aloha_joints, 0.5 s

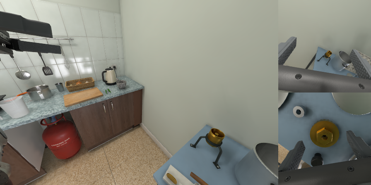R joints 62 117 -108 126 -108 48 -14, 153 -462 56, 0 0 -100, 47 -88 0, 86. L joints 18 67 68 133 -64 89 35, 255 307 560, 82 -54 -16, -48 -82 29, 110. Torso joints 477. Base. Camera 123 37 558, 81 36 -47, 40 -91 0
[0.322, 1.169, 1.192, 2.315, -1.115, 1.552, 0.616, 1.00, 1.089, 2.036, -1.887, 2.204, -1.879, 0.846, -0.244, 0.78, 0.477, 0.000, 0.000, 0.000]

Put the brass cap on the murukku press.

[0.322, 1.167, 1.193, 2.316, -1.116, 1.553, 0.616, 1.00, 1.086, 1.922, -2.016, 2.115, -1.979, 0.727, -0.158, 0.78, 0.478, 0.000, 0.000, 0.000]
